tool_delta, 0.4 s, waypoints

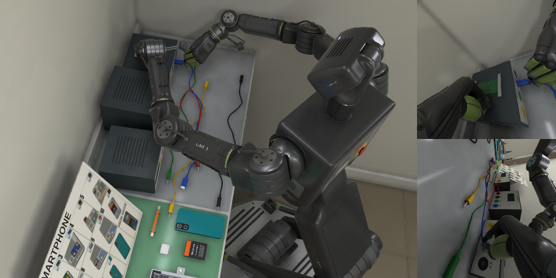R 26 1302 1173, -68 72 16, -27 -5 -96, 0, tips 14 42 124, 16 59 126, 6 45 63, -10 43 56, -22 42 51. L -95 1255 1116, 0 100 7, 30 7 -95, 0, tips 9 -52 118, 19 -42 119, 7 -45 63, -10 -43 56, -22 -42 50. Base. Camera 1345, 7 84 54, 100 -8 0

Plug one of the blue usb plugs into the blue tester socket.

R503497500501500501500t502507498i502488496m500500500r500500500l500500499 L494508522497499499500t507498501i500500501m500500501r500500500l500500501 B500500499
